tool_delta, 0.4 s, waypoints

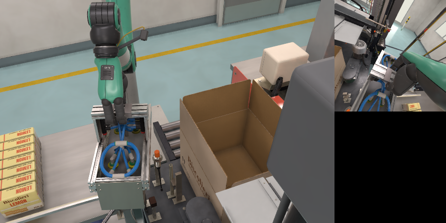R -154 598 639, 3 100 8, -7 8 -99, 14, tips 21 38 153, 30 75 153, 6 70 152. Camera 1043, -3 68 73, 100 4 0

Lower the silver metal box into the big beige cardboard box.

R637506434502499473486t505535487i499479493m500491496
